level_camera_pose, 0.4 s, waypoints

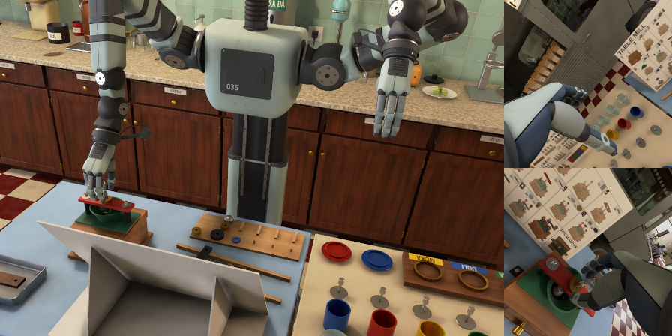R -320 604 885, 1 100 1, -26 1 -96, 36, tips 13 15 105, 20 63 105, 5 64 105, -8 34 55. L 261 331 761, 0 100 0, 25 0 97, 81, tips 13 10 103, 18 -89 104, 3 -89 105, -11 -90 102. Base. Camera 776, 3 51 86, 100 -6 0
R420651471501600501474501404036t500500500i500500500m500500500r500500500 L565583440500600500525500597081t500500500i500500500m500500500r500500500 B500500500

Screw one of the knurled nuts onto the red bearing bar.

R431639474501600501485501401036 L565583441500600500525500597081
